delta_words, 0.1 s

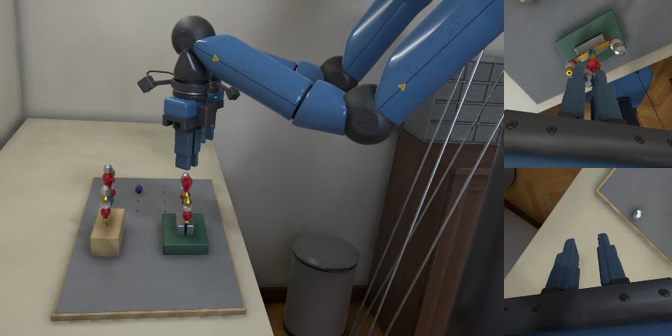R -87 401 1245, 0 100 0, -48 0 -88, 26. L -90 333 876, -1 100 1, 47 0 88, 14. Camera 514, 3 36 93, 100 -9 0

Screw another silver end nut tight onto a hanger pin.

R right 0 ccw 26 L right 17 down 20 near 31 ccw 2 close 13
